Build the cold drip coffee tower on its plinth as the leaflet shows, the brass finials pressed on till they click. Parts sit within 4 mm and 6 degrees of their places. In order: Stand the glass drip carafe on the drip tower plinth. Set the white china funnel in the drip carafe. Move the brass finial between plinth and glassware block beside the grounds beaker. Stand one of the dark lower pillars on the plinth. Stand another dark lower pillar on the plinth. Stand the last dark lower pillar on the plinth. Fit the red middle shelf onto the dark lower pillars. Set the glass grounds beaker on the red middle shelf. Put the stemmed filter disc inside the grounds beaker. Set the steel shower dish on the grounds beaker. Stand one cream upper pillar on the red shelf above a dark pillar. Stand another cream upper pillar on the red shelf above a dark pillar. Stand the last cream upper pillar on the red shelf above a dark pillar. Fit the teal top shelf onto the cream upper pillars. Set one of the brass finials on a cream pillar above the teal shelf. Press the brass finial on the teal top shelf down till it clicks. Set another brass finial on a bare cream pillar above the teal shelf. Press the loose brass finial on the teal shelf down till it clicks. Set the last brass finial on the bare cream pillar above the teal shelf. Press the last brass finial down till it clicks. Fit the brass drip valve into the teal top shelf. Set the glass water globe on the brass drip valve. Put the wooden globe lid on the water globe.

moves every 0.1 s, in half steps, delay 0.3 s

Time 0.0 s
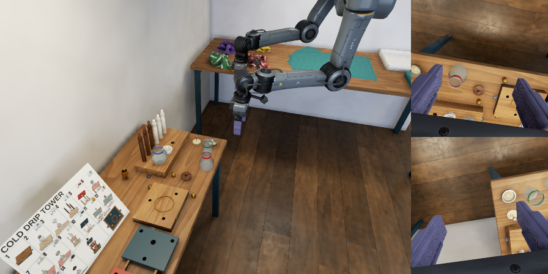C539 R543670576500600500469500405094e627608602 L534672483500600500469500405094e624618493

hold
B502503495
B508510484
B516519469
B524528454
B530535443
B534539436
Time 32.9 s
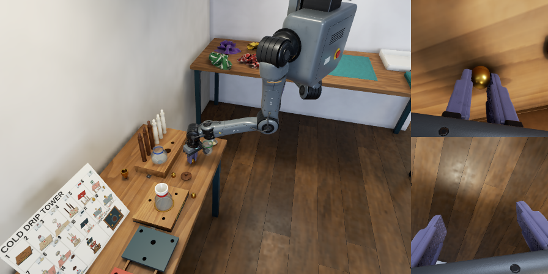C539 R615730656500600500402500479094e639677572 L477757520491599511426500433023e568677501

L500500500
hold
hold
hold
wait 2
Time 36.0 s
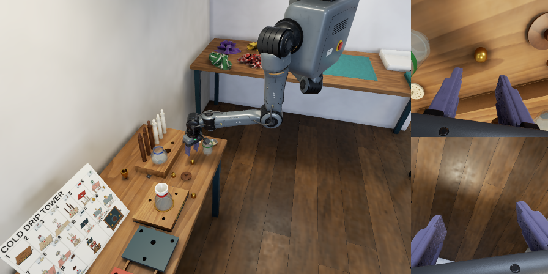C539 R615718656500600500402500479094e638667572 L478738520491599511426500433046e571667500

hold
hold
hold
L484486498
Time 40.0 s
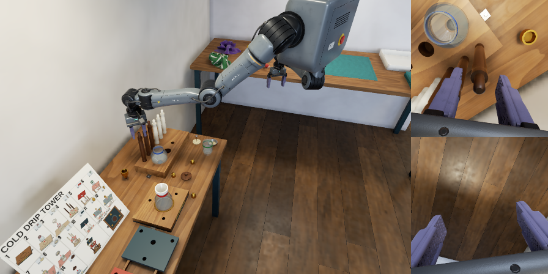C539 R615715656500600500402500479094e639662572 L414708512500600500407500463046e503639499

L499510498
hold
hold
L501498502500500500465
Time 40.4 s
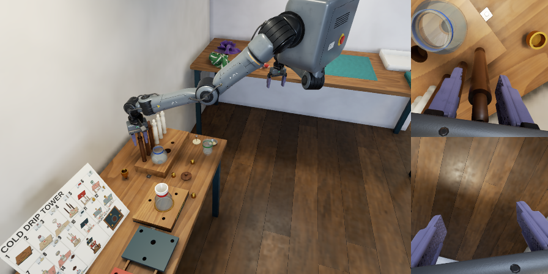C539 R615715656500600500402500479094e639662572 L414718513500600500407500463046e500636499

hold
L500500500
hold
hold
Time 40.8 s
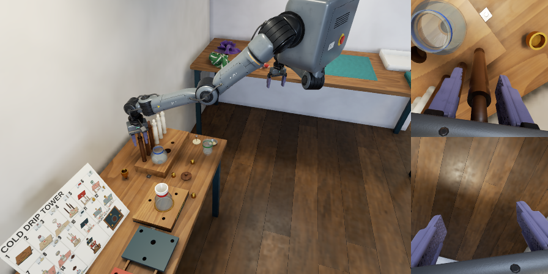C539 R615715656500600500402500479094e639662572 L414718512500600500407500463046e500637499

hold
hold
hold
L500480500
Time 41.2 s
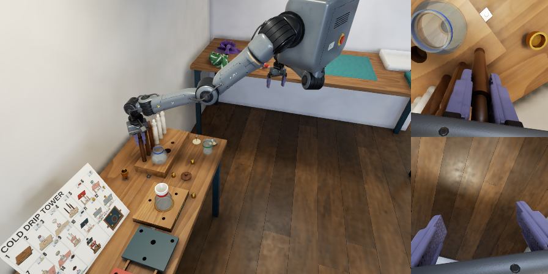C539 R615715656500600500402500479094e639662572 L414718513500600500407500463022e500637499

L501456497
L502438482
L503430463
L507444435
L511468412
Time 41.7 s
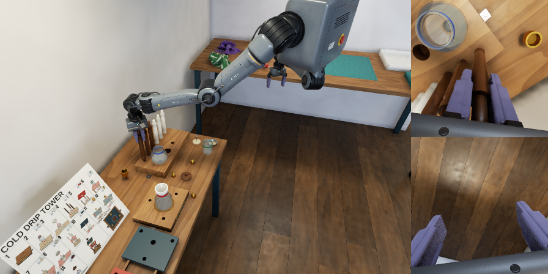C539 R615715656500600500402500479094e639662572 L414711512499600500407499462022e502639499

L514486401
L514494401
L512500401
L511502400
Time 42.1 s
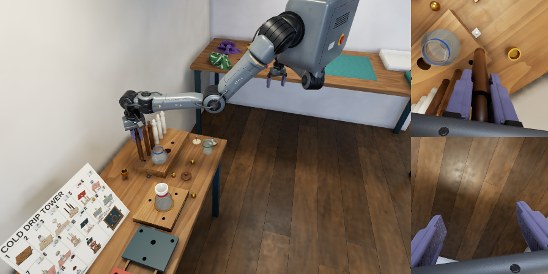C539 R615715656500600500402500479094e639662572 L416701496499600500407500463022e506643494

L514504401
L514504401
L515504400
L516500402
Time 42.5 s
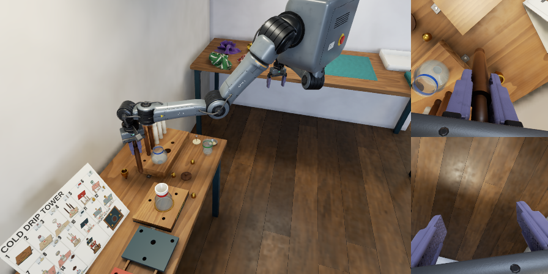C539 R615715656500600500402500479094e639662572 L419701474500600501407500463022e509644485

L523498403
L530498405
L544498413
L558498422
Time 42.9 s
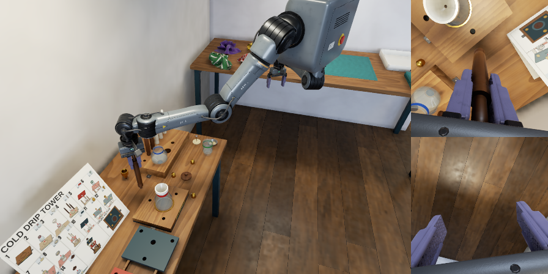C539 R615715656500600500402500479094e639662572 L423701452499600501407500463022e509644477

L572506436
L581518448
L576538458
L563554469
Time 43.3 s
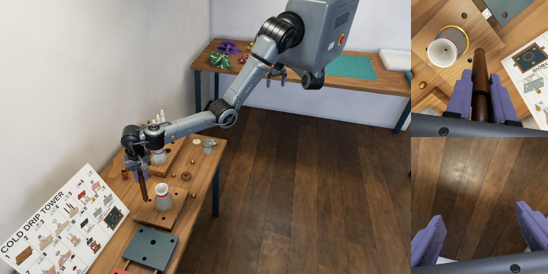C539 R614715656500600500402500480094e639662572 L432701435499600500407499463022e514646470

L539556483
L517548494
L502526499
hold
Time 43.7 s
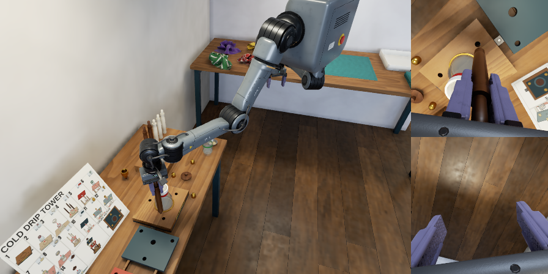C539 R615715656500600500402500479094e639662572 L449710425500600500407500463022e525652470

hold
hold
L500500500
hold
L500502500
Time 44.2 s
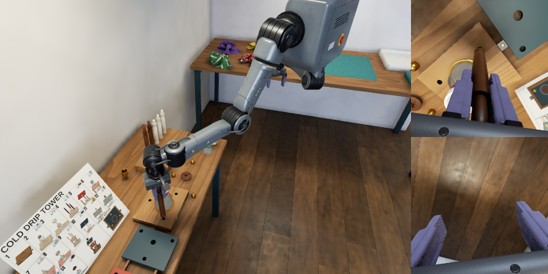C539 R615715656500600500402500479094e639662572 L450715424500600500407500463022e527652468

L497506499
L497508499
L500508500
L500510500
L500512500
L500510500
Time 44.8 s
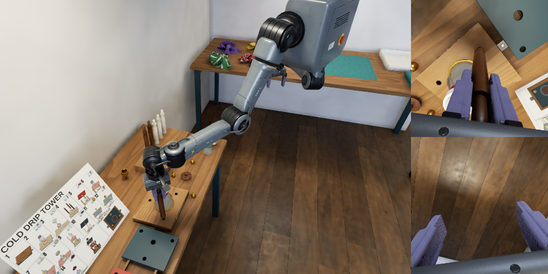C539 R615715656500600500402500479094e639662572 L450716424500600500407500463022e527652468

L500510500
L500510500
L500508500e500500506
L500508500
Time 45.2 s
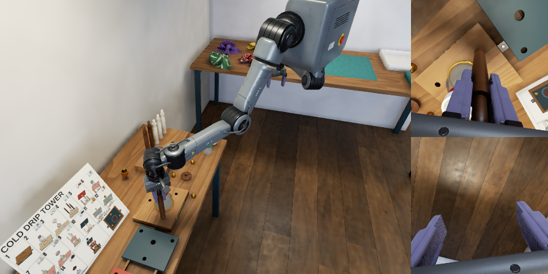C539 R615715656500600500402500479094e639662572 L450719424500600500407500463022e527652467

L499510503
L500508500
hold
hold
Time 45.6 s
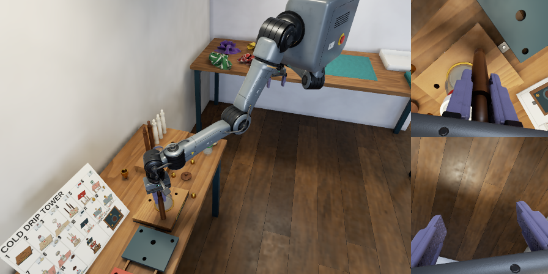C539 R615715656500600500402500479094e639662572 L450721424500600500407500463022e527652468

hold
L500502500500500500515
hold
hold
hold
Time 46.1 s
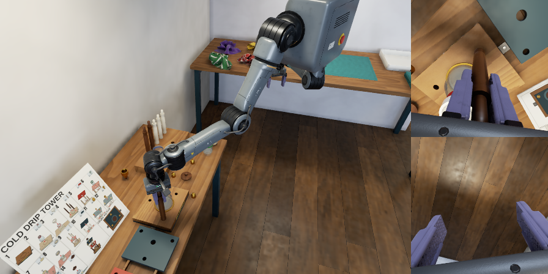C539 R615715656500600500402500479094e639662572 L450722424500600500407500463022e527652468

hold
hold
L500488500
L500468500
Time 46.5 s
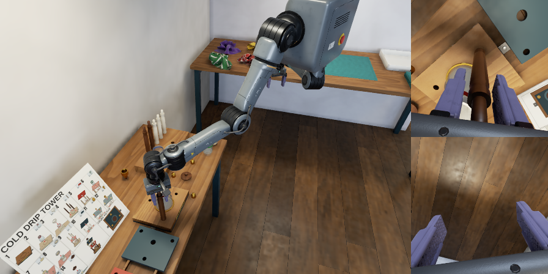C539 R615715656500600500402500479094e639662572 L450722424500600500407500463037e527652468

L500446500500500500508
L500428500
L500426500
L500440500
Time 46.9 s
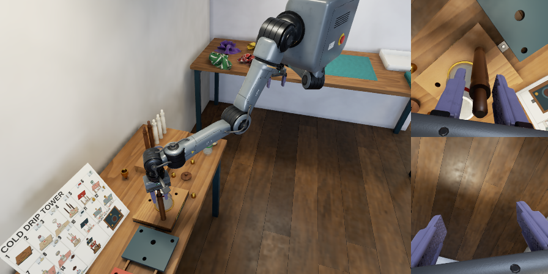C539 R615715656500600500402500479094e639662572 L450719424500600500407500463037e527652468

L500462500
L500484500
hold
hold
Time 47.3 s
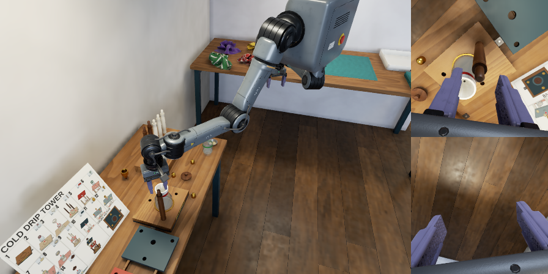C539 R615715656500600500402500479094e639662572 L450703424499600500407499463045e526652471

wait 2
L490498519
L478498545
L469500572
L463502589
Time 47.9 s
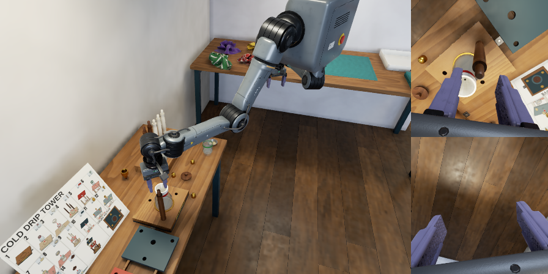C539 R615715656500600500402500479094e639662572 L450702424500600500407500463045e526652472

L462506598
L463508600
L466508601
L466508601
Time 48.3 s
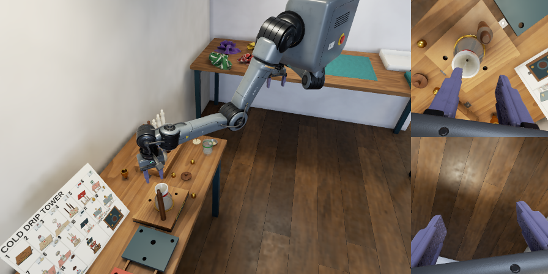C539 R615715656500600500402500479094e639662572 L443702439500600500407500463045e525653477

L466506601
L466502601
L466498601
L468492600
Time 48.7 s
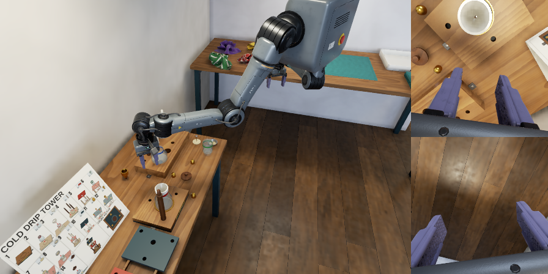C539 R615715656500600500402500479094e639662572 L435703461500600500407500462045e523653483

L468486600
L469482599
L472480601
L475478602
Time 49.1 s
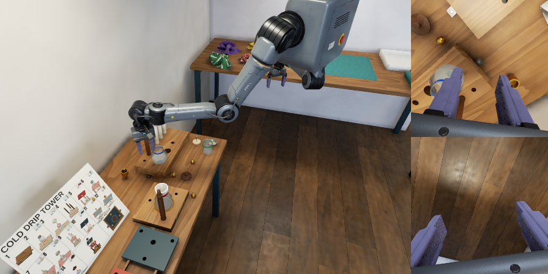C539 R615715656500600500402500479094e639662572 L428703484500600500407500462045e518651489

L476478601
L481478595
L487482578500500500500
L492488557
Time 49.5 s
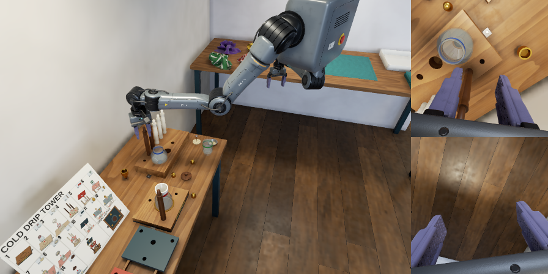C539 R615715656500600500402500479094e639662572 L422699506500600500407500463045e512646497

L496494529
hold
hold
hold
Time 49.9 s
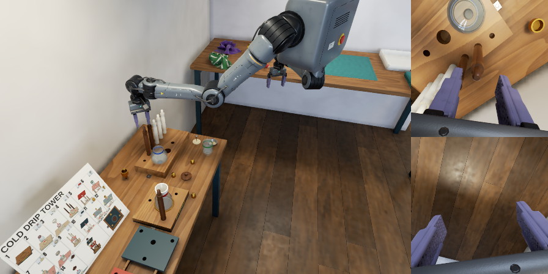C539 R615715656500600500402500479094e639662572 L418695524500600500407500462045e507642504

L500520500
L500542500
L500558500
L500564500
